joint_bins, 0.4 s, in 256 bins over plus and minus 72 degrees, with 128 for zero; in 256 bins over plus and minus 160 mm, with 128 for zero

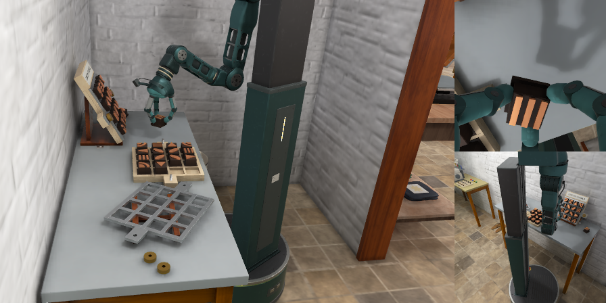R joints -78 1 119 8 -82 163, 150 343 95, 7 -2 -100, 9 -100 3, 38, tips 0 -27 152, 24 14 152, -23 13 152. Torso joints 733. Base. Camera -1014 1268 637, 60 -69 -41, -72 -69 9

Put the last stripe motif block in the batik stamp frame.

103 138 115 125 131 131 39 128 128 128 128 128 128 128 128 128 128 128 128 128
